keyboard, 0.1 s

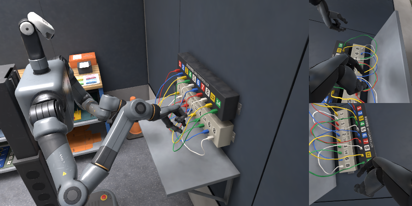R 91 597 724, 64 74 -22, 58 -26 77, 10, tips 17 28 124, 25 65 125, 6 44 75, -13 40 67. L -71 721 956, 52 73 46, -82 28 49, 11, tips 17 -27 123, 25 -65 125, 6 -44 75, -13 -40 67. Base. Camera 870, -2 55 84, 100 4 0

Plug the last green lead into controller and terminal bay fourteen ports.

R> a7 f2 s8 e4 L> a7 r4 w25 k1 q5 j1 x1
